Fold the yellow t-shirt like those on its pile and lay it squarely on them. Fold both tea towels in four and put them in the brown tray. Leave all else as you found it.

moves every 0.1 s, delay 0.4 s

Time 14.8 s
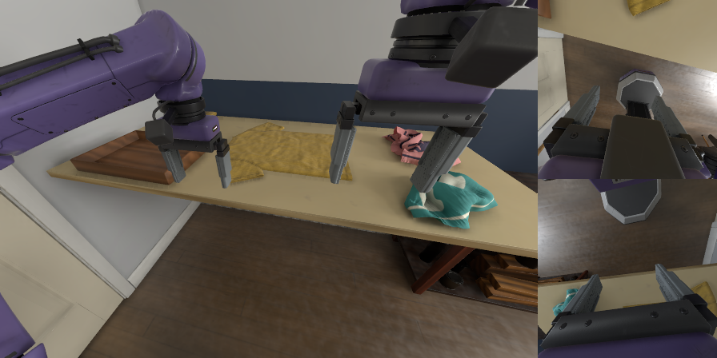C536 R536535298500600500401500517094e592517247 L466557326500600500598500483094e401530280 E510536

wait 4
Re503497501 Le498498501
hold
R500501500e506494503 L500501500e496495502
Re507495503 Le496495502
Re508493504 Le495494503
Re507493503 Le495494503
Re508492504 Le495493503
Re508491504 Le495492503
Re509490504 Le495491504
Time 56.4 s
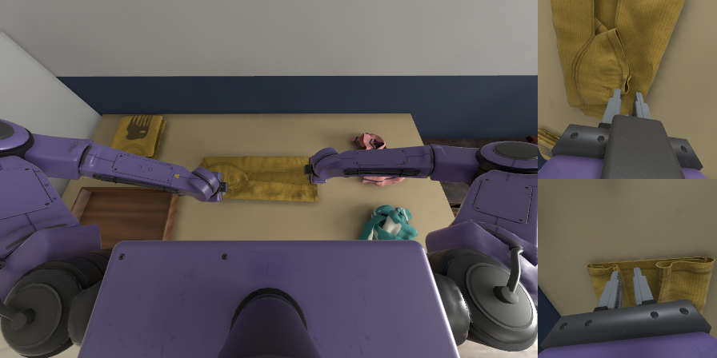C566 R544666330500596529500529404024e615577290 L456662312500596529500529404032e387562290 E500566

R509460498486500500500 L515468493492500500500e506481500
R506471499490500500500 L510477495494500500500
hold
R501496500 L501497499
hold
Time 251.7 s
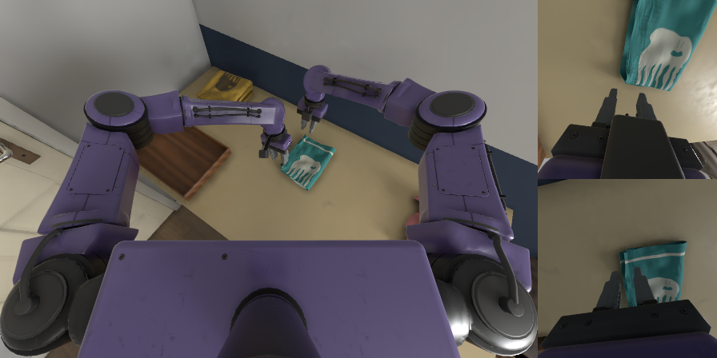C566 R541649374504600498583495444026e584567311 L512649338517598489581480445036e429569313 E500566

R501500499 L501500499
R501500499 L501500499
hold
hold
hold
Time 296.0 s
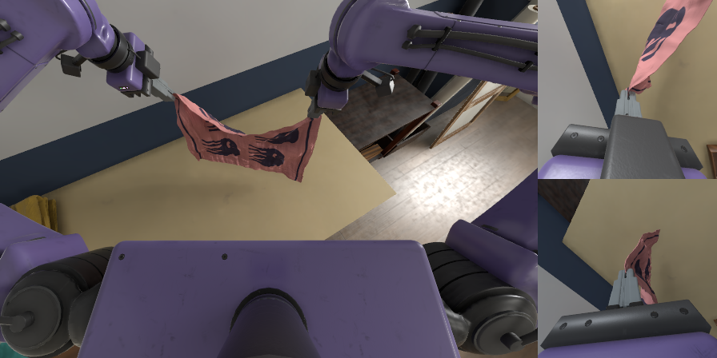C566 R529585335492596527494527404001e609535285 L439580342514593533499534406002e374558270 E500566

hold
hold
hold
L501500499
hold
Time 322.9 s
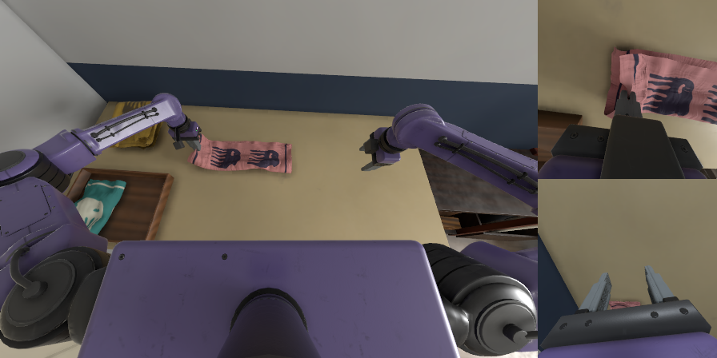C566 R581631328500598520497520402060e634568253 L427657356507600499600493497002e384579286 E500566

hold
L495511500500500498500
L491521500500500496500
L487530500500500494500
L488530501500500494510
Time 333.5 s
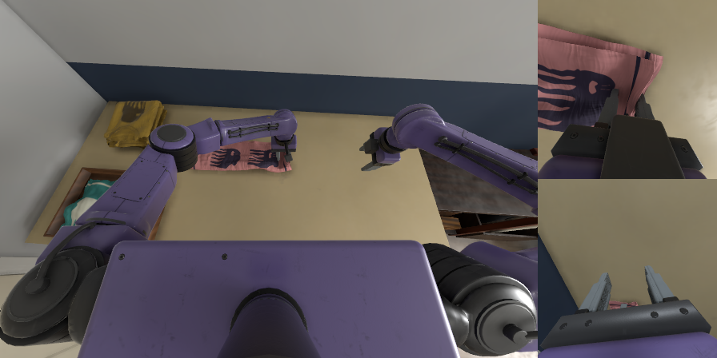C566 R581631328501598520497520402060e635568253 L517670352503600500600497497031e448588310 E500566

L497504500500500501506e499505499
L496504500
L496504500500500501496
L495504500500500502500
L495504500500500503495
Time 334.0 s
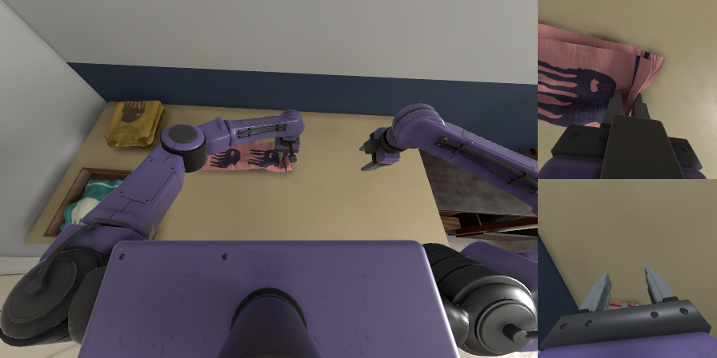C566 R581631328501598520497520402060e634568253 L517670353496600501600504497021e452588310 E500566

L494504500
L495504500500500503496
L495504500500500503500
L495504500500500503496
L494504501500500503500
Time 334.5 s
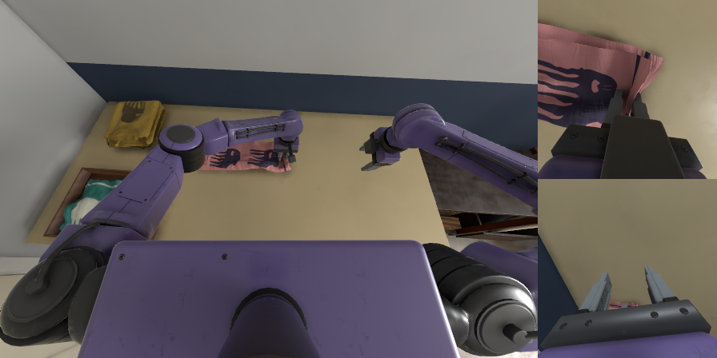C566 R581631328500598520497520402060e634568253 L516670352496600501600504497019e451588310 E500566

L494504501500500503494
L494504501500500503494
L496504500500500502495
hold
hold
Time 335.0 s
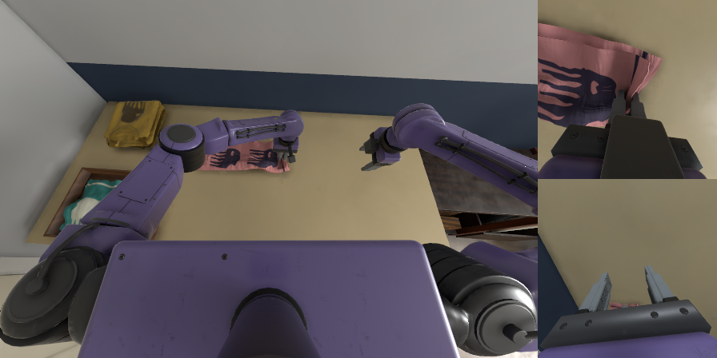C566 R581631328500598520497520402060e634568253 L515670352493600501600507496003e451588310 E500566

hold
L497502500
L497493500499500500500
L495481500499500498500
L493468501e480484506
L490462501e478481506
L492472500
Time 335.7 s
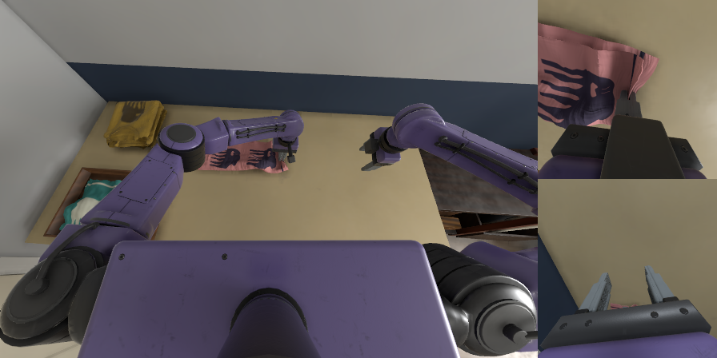C566 R581631328500598520497520402060e634568253 L514670352492600501600508496002e451587310 E500566

L496485500
hold
L500500500
hold
hold
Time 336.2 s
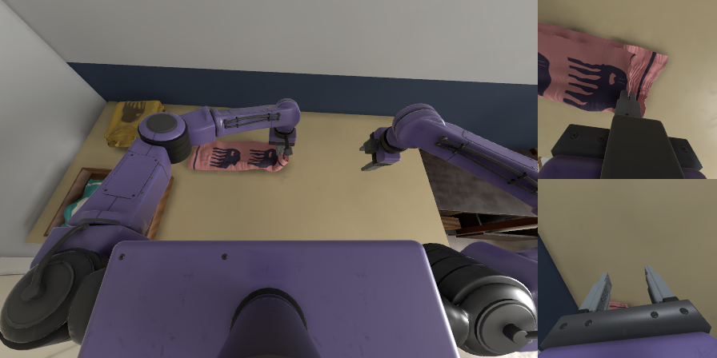C566 R581631328501598520497520402060e635568253 L511658352494600501600506496002e444582312 E500566

L504513500500500496500
L508525500500500493500
L509534499499500491500
L508530500500500490500e495523495
L505523500500500492500
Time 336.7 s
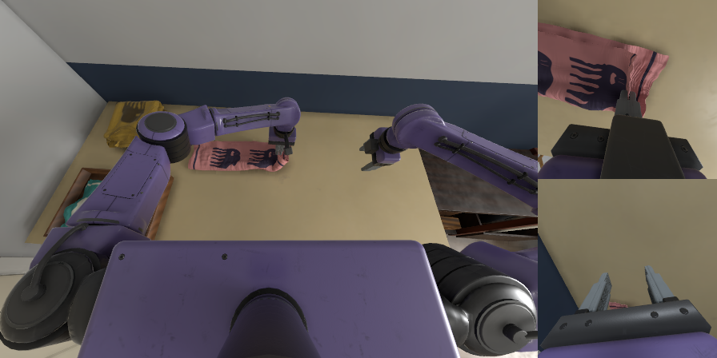C566 R581631328501598520497520402060e634568253 L511658352494600500600506496002e444581312 E500566

L503515500500500494518
L505508500
L508504499500499499538
L512504499
L512505500500500502500
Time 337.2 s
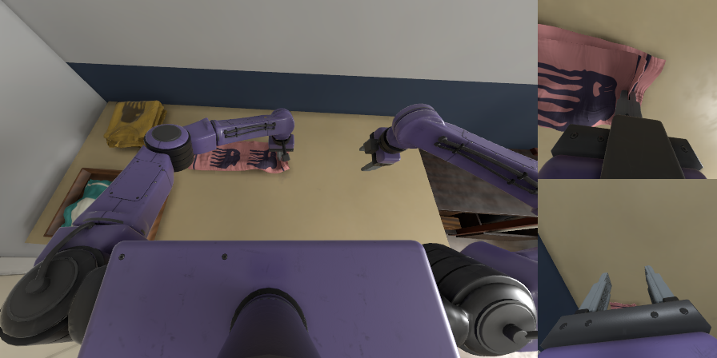C566 R581631328501598520497520402060e635568253 L514670352507600499600493496004e443590310 E500566

L511504499
L507504499
hold
hold
hold
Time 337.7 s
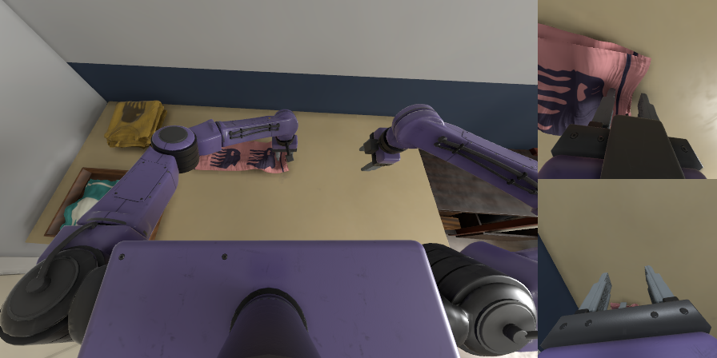C566 R581631328501598520497520402060e635568253 L518670353506600500600494497042e447590310 E500566

L501504500500500504500
L501505500500500510500
L501505500501500514500
L501504500501500514500
L501503500501500510500
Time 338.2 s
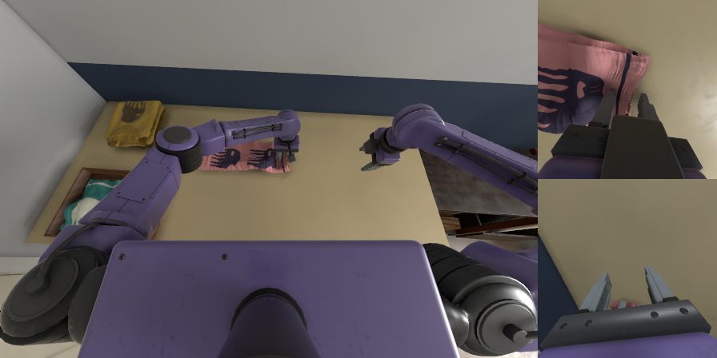C566 R581631328501598520497520402060e635568253 L519670352505600500600495496042e449590310 E500566

hold
hold
hold
L500503498500500497500
L500500496499500494500e481502505
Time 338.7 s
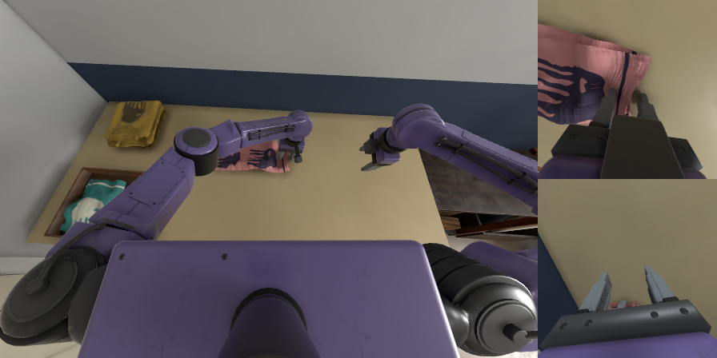C566 R581631328501598520497520402060e635568253 L519670353488599501599512496041e460589308 E500566

L500502495499500493500
L500503495499500494500
L498503497
L497503497500500499495
L496502499
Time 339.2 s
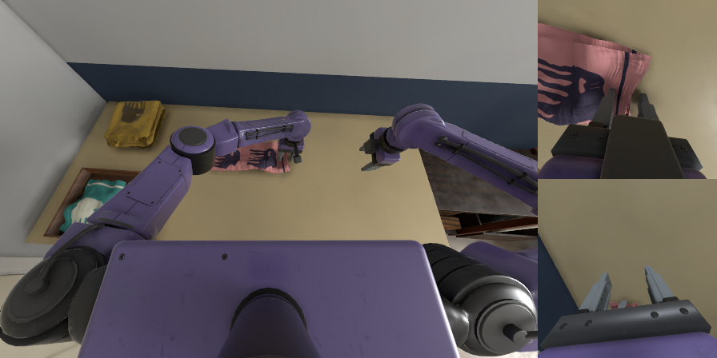C566 R581631327500598520497520402060e634567253 L519670351492600500600508496042e457588308 E500566

L496502500500500500495
L496502500
L495502500500500501495
L495502500
L495502500500500501496
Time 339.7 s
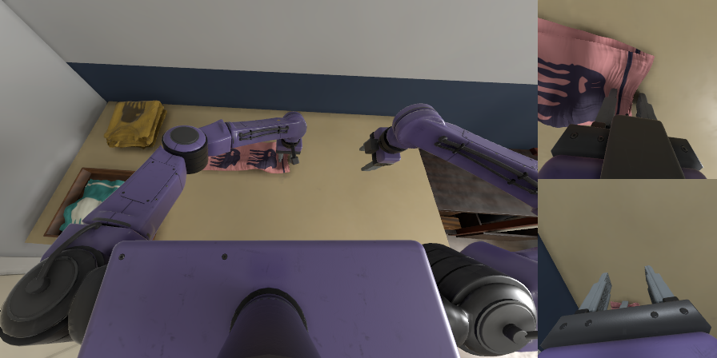C566 R581631328500598520497520402060e634568253 L518670351496600501600504497032e453589309 E500566

L496502501
L496502501500500501496
hold
hold
hold
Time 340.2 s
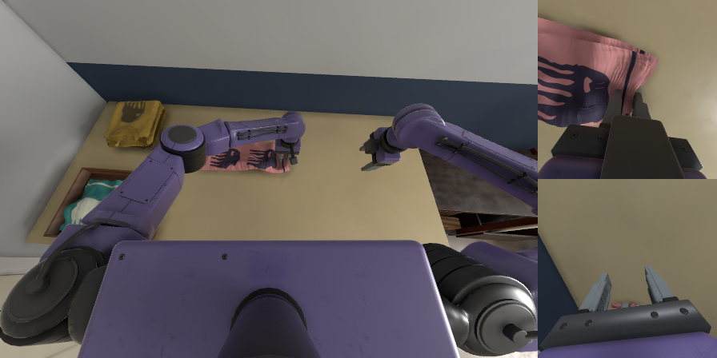C566 R581631328500598520497520402060e634568253 L517670351495600501600505496023e452589310 E500566

L497502500500500502497
L495502500500500503504
L494503500500500503500
L494503501500500503490
L495502501500500502493
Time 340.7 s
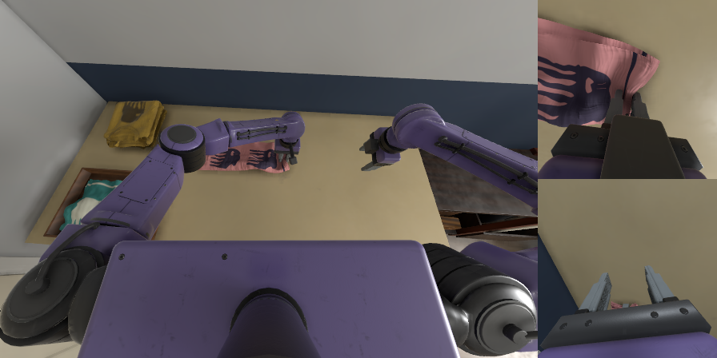C566 R581631328500598520497520402060e634568253 L516670351495600501600505496016e451588310 E500566

L497503500500500502495
L497503500
L498501500
L497493500499499500500
L496483501499499498500e488493504
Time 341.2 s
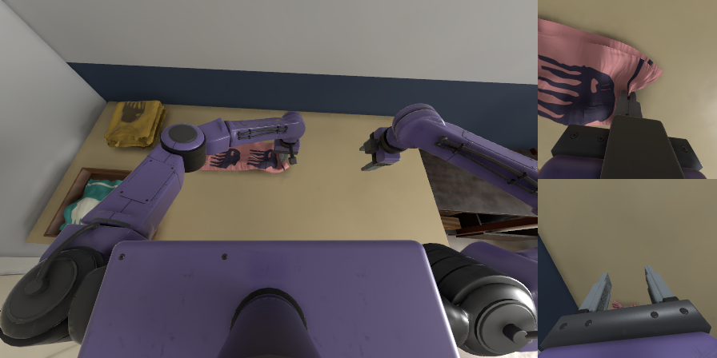C566 R581631328500598520497520402060e634568253 L515670351491600501600509496003e452588310 E500566

L494471501e483486506
L492465502500500499500e480483505
L492473501
hold
hold
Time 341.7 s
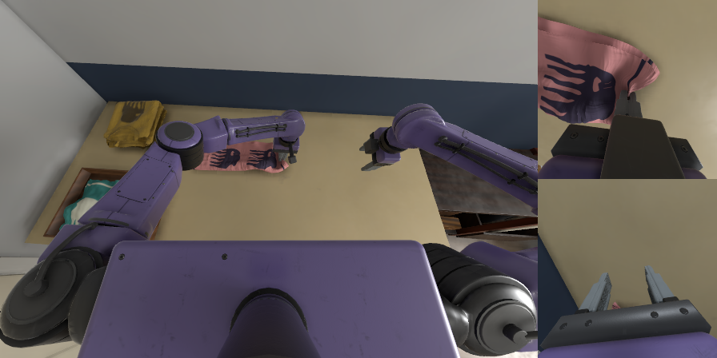C566 R581631327500598520497520402060e634568252 L514666351492600500600508497003e449585310 E500566

L500500500
hold
hold
L495492500500500499500
L490485501500500498500
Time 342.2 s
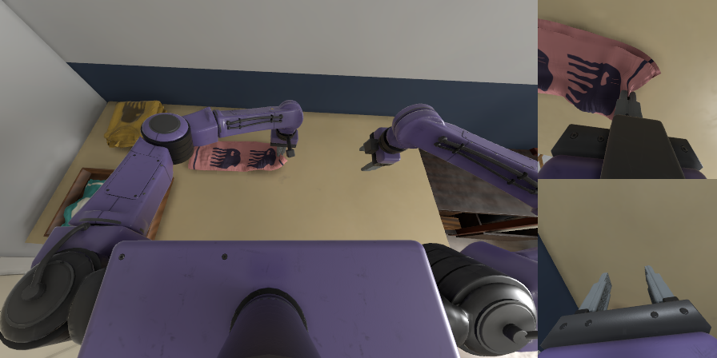C566 R581631327501598520497520402060e634568253 L512659351492600501600508497003e446582312 E500566

L482475501500500496500
L478470501499500496500
L474466501499500495500e462484500
L472466501499500495500e461486498
L470468501499500495500e461488496
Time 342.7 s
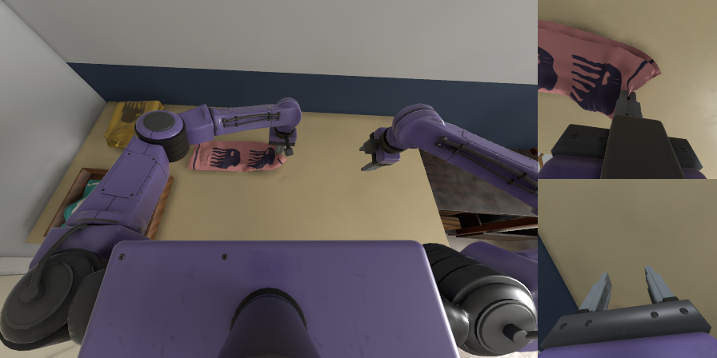C566 R581631327500598520497520402060e634568253 L510656351493600501600507497003e443581312 E500566

L469470501499500495500e460489493
L467472501499500494500
L464474502499500494500
L462478502499500494500
L461481502499500494500e459496483
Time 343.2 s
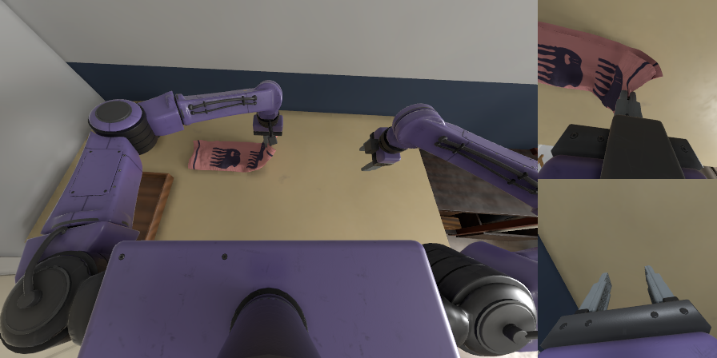C566 R581631328500598520497520402060e634568253 L497641352502600500600498497003e424573311 E500566

L460485501499500493500e460502481
L458488501499500492500
L457493501499500492500
L456498501499500492500
L457502501499500491500e467510474
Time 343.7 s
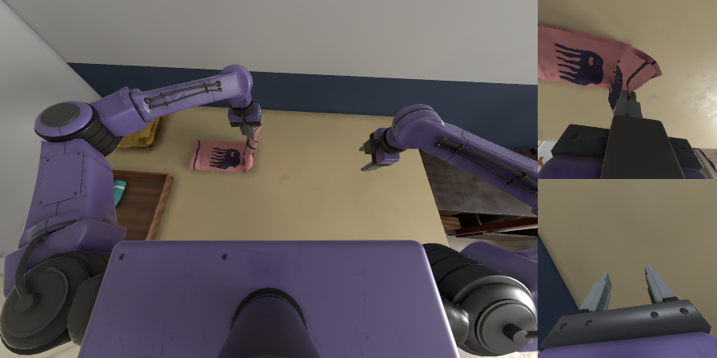C566 R581631327500598520497520402060e634567253 L483632352510599500599490497003e410570307 E500566

Re500502500 L457506502499500491500
L457510502499500491500
L458514502499500492500
L459516502499499492500
L461520502499500493500
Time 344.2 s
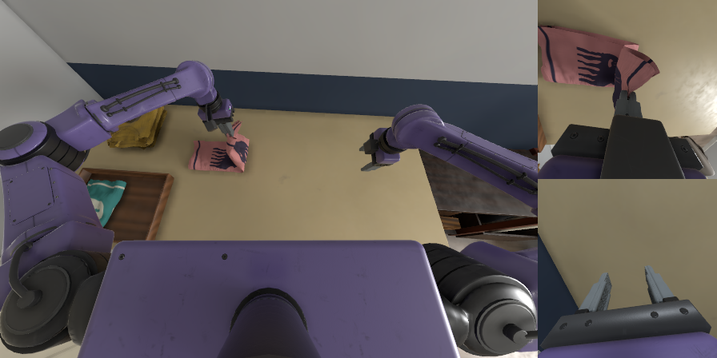C566 R581632328500598520497520402060e634568253 L465630353522597499597478497003e393572296 E500566

L463523502499500493500
L465526502500500493500
L467528502500499492500
L469530502500499493500
L471532501500500493500
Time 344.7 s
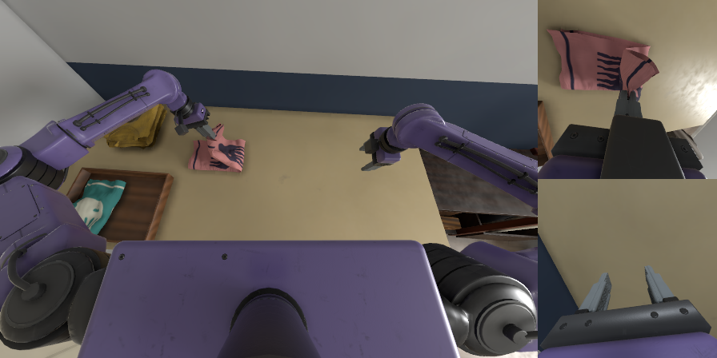C566 R581631328500598520497520402060e635568253 L447636353534594497594466497003e383576286 E500566

L473533501500500494500
L477530501500500494500e500514495
L482525501500500495500
L487519501
L491514500500500498500
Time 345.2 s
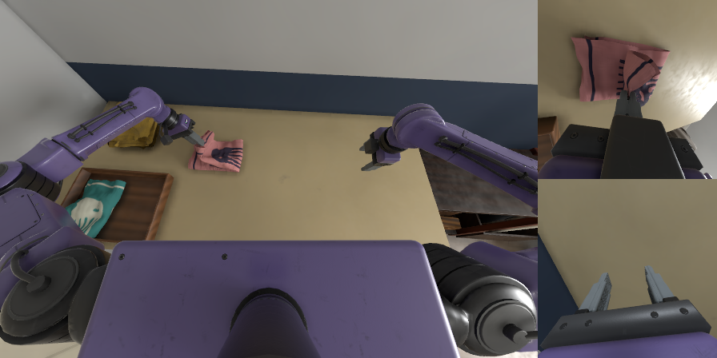C566 R581631328500598520497520402060e635568253 L433649354544590497590456497003e380580280 E500566

L495507500
hold
L499500500
hold
hold
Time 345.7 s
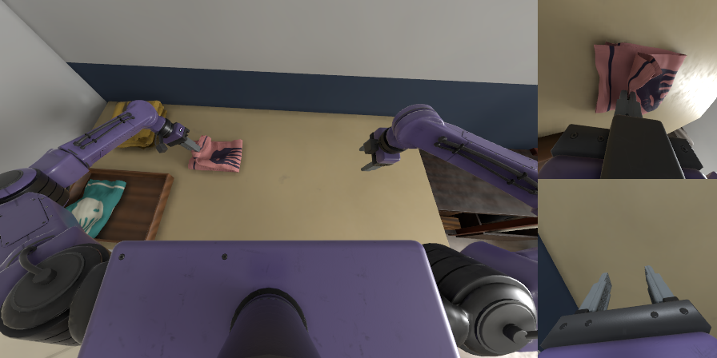C566 R581631327501598520497520402060e635568253 L426659354549587496587451497003e380585279 E500566

L500500500
L500500500500500499500
L498503500499500495500
L496507500499500490500
L494510500499500486500
L493512500499499485500
L493512501499499484500
L493511500499500485510
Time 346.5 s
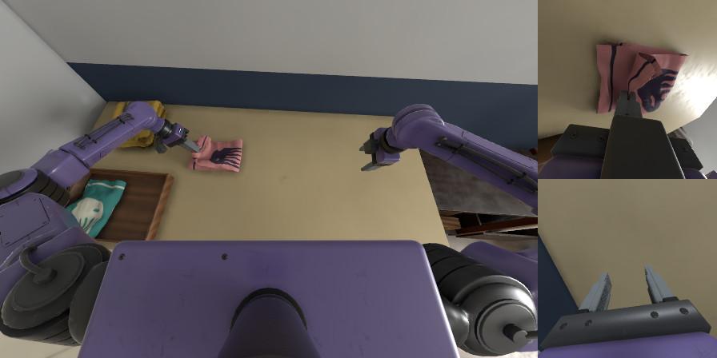C566 R581631328500598520497520402060e634568253 L425660354551586496586448498003e380586279 E500566

L495508500500500489507
L497503500500500494507
hold
L499498500
L493499500
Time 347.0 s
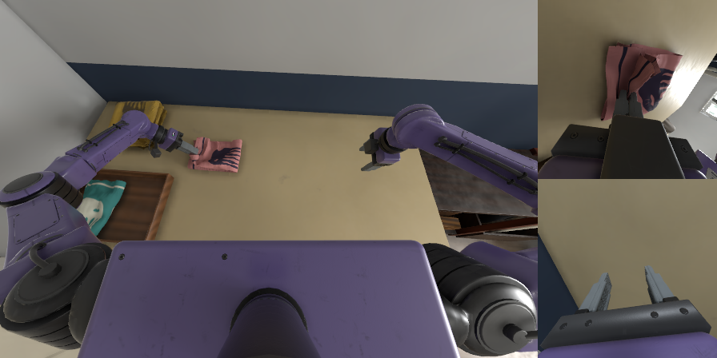C566 R581631327501598520497520402060e635568253 L423664355569572495572431499012e384592281 E500566

L486499500
L480500501
L479499501
L482495501500500504503
L485490500501500510504e491491493
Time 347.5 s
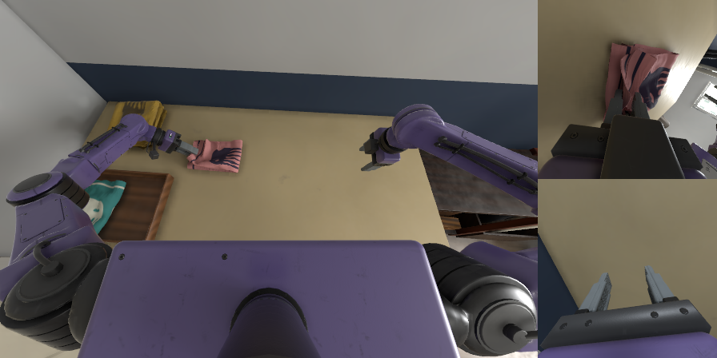C566 R581631328501598520497520402060e634568253 L422665355572570495570428499020e384592281 E500566

L488485500501500515500
L490482500501500517503
L497477499501500518500
L506472498501500519503
L514466498502500520500
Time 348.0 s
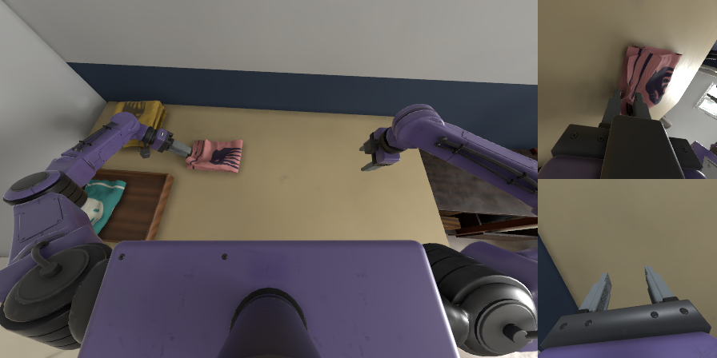C566 R581631327501598520497520402060e635568253 L413663355567574495574433499024e382590279 E500566

L517464498502500520500
L514473498501500515500
L508485499
hold
hold
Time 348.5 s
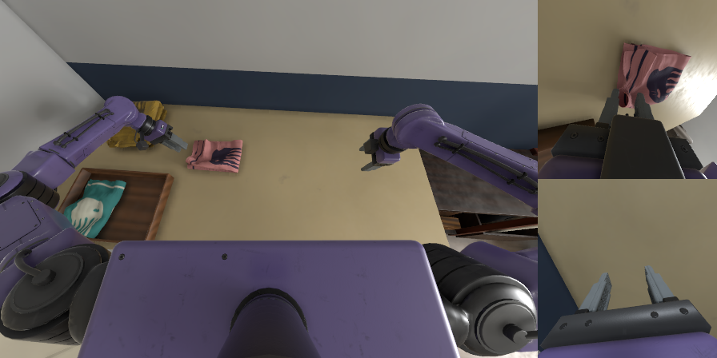C566 R581631327501598520497520402060e635568253 L414653354547588497588453498030e378582276 E500566

L499501500500501500500
L500500499
hold
L502500500500500500504
L516500500500500504500e503504504
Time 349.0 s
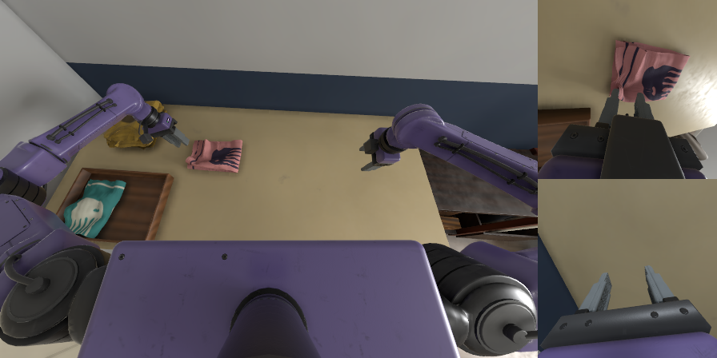C566 R581631327501598520497520402060e635568253 L417646354534594498594466498030e377578276 E500566

L535501500500500509505
L552501500501500513500
L558503500501500515503
L559505500501501515500
L558509500501501514503e530503535
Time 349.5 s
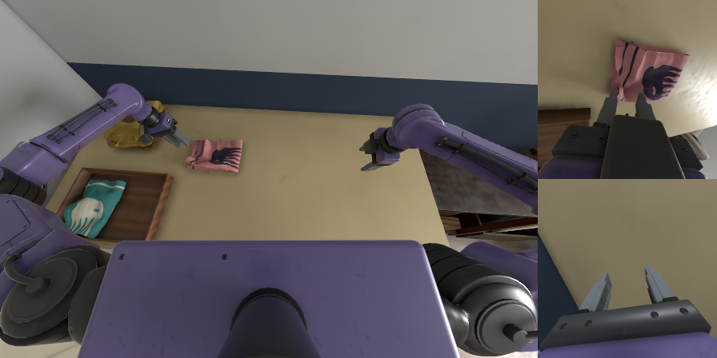C566 R581631328501598520497520402060e635568253 L418646354533594498594467497034e377578276 E500566

L557512500501502514500e535504536
L556515500502502513503e540506536
L556517500502503514500e546506536
L554518500502502513500
L541514500501502510500
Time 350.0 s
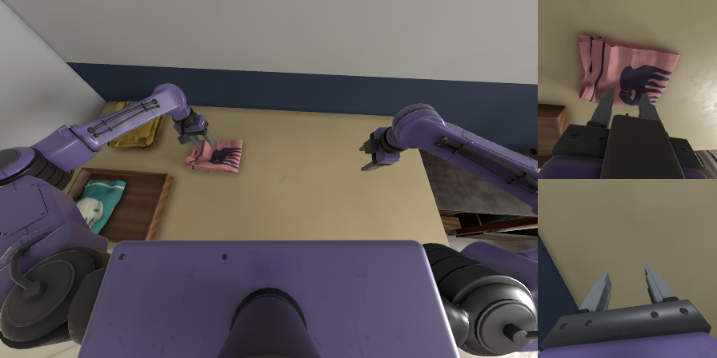C566 R581631328501598520497520402060e634568253 L441648354513599499599487496045e385578288 E500566

L522508500
hold
hold
hold
L500511499
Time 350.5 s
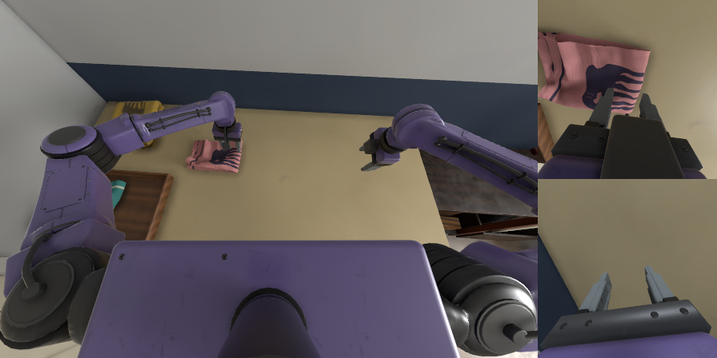C566 R581631327500598520497520402060e634568253 L465655354493600500599507493048e406581304 E500566

L501522499
L500532499e505517499
L499533499e505518498
L499530499e505517498
L499525500e505513499
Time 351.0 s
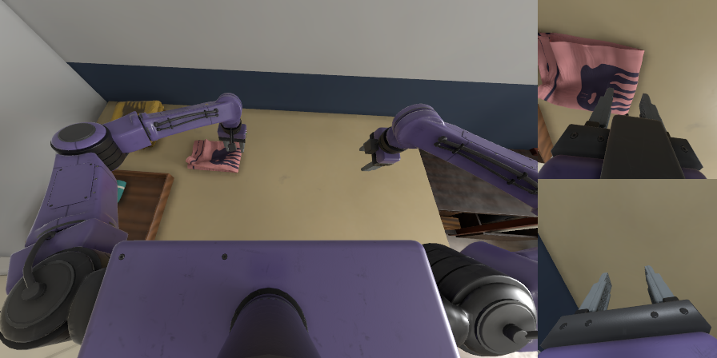C566 R581631328501598520497520402060e635568253 L466656354492600501599508493048e407581304 E500566

L499516500
L498507501500500499494
L496504500
L494504500500500500494
L493503500
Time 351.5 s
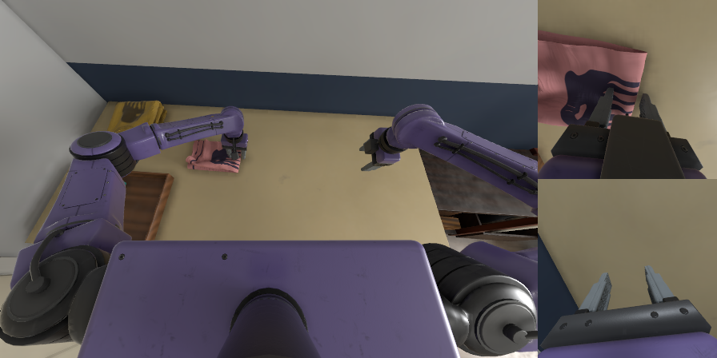C566 R581631327501598520497520402060e635568253 L466669354492600500599508493048e409588304 E500566

L494503500500500501494
L493503500
L494504500500500501494
L493503500
L494504500500500502493
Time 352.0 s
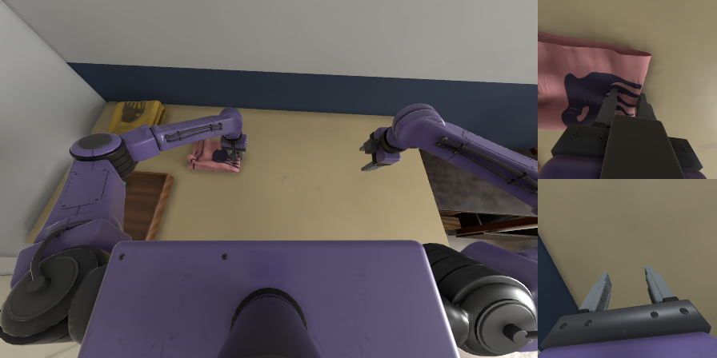C566 R581631328500598520497520402060e634568253 L465670354493600501599507492036e408588303 E500566

L493504500
L494504500499500502494
L493504500
L493504500499499501492
L494504501500499500492
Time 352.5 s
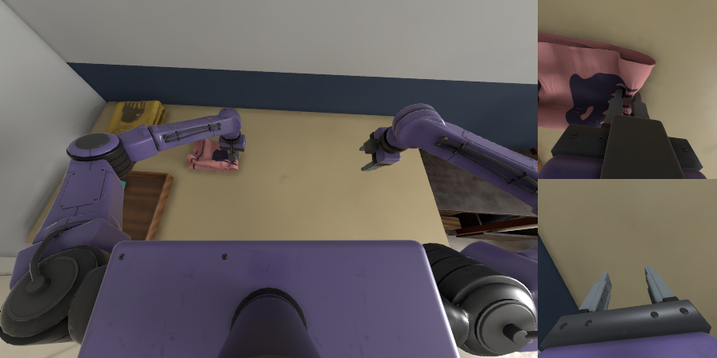C566 R581631328500598520497520402060e634568253 L463670355491600501599509492019e407587303 E500566

L496504500500500500494
L497504500500500500494
L497502500500500500494
L496492500499500499500
L494480501499500498500e490494496
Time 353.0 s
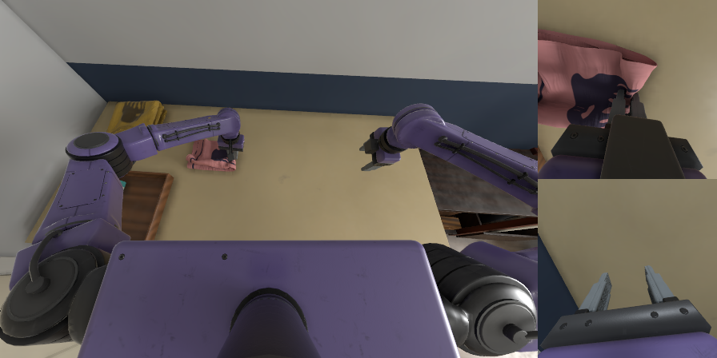C566 R581631328500598520497520402060e634568253 L461670355490600501599510493012e407587303 E500566

L491466501
L489459500
L491468500500500499500
L495482500
hold
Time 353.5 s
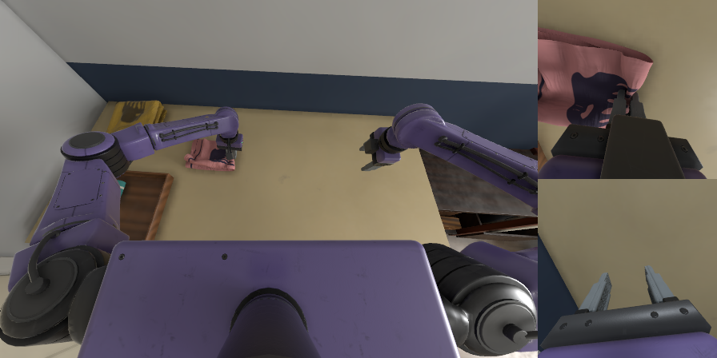C566 R581631327500598520497520402060e634567252 L460666354492600501599508493011e404585301 E500566

hold
hold
hold
hold
L497491500500500499500
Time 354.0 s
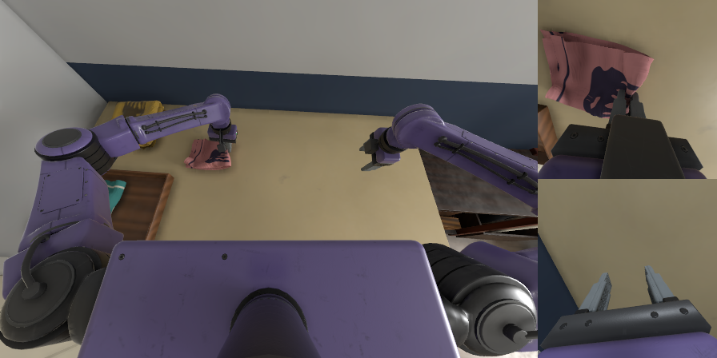C566 R581631328501598520497520402060e634568253 L458657355493600501599507493011e401581301 E500566

L493481500500500498500
L488468501500500496500e484488491
L485461500499500495500e481488488
L484457500499500495500
L483455500499500496500
